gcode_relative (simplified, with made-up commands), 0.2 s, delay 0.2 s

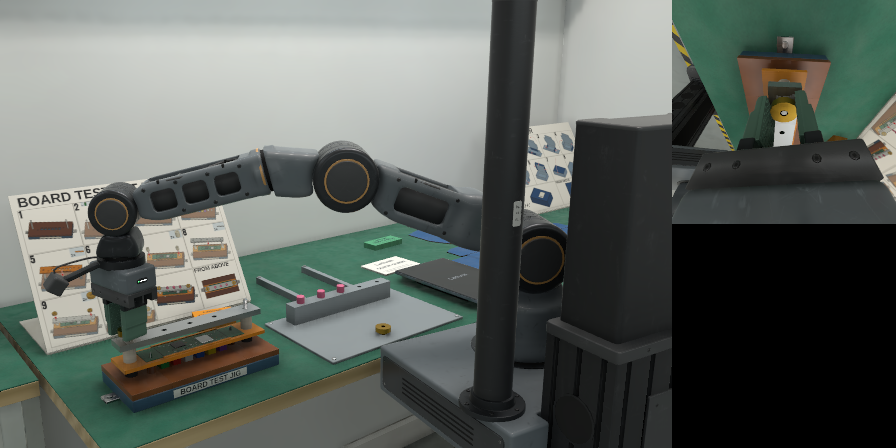R 317 571 910, 0 0 -100, 92 39 0, 27. Base. Camera -694 756 1322, 85 -47 -25, -48 -88 -1

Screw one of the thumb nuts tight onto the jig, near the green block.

G91 G1 X-0.9 Y-0.3 Z-0.1 A0.0 B0.0 C-24.2 S16.8
